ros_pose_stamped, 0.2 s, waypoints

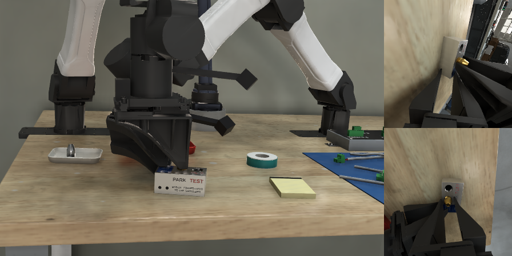R 441 -129 45, 2 3 -100, 100 -1 2, 23. L 418 -151 25, 82 -22 -53, 51 -16 85, 25. Camera 1105 -252 226, -96 20 -20, 19 98 5
right_pose: {position: {x: 0.4408, y: -0.1289, z: 0.0448}, orientation: {x: -0.711, y: -0.703, z: -0.017, w: 0.003}}
right_gripper: {position: 0.0232}
left_pose: {position: {x: 0.4183, y: -0.1506, z: 0.0254}, orientation: {x: 0.699, y: 0.527, z: 0.299, w: 0.380}}
left_gripper: {position: 0.0252}

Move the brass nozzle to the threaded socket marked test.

right_pose: {position: {x: 0.4428, y: -0.1292, z: 0.0468}, orientation: {x: -0.710, y: -0.704, z: -0.017, w: 0.002}}
right_gripper: {position: 0.0172}
left_pose: {position: {x: 0.4178, y: -0.1506, z: 0.0254}, orientation: {x: 0.703, y: 0.525, z: 0.296, w: 0.377}}
left_gripper: {position: 0.0243}
